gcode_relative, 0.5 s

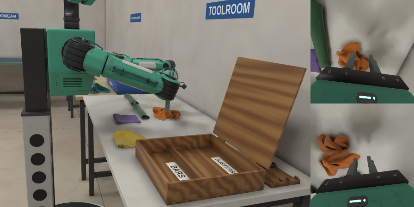R 583 74 927, 2 5 -100, -25 -97 -5, 30. L 646 266 949, 1 -1 -100, 100 -4 1, 40. Base. Camera 31 -1516 1378, 28 93 -24, 96 -28 4

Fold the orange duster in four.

T1 G91 G1 X-7.4 Y6.9 Z-8.1 A0.5 B-0.2 C7.4 S30.4
